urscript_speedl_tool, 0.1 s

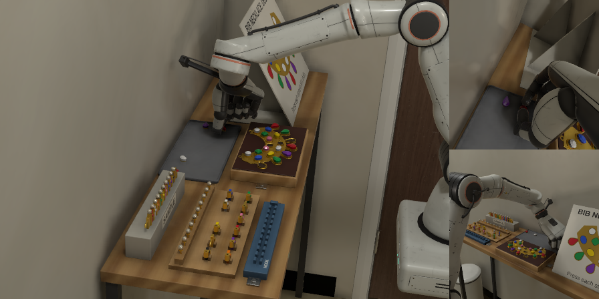R 22 828 1713, -16 98 7, 34 -1 94, 0, tips 25 50 154, 26 81 157, 9 62 97, -14 58 86, -30 57 78. Base. Camera 1685, 2 46 89, 100 -4 0

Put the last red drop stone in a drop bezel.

speedl(in_tool([-0.024, -0.044, -0.096, 0.10, 0.00, -0.60]), a=5)
rq_move(254)
set_thumb([0.000, 0.000, 0.000])
set_index([0.000, 0.000, 0.000])
set_middle([0.000, 0.000, 0.000])
set_ring([0.000, 0.000, 0.000])
set_little([0.000, 0.000, 0.000])
set_base([0.000, 0.000, 0.00])
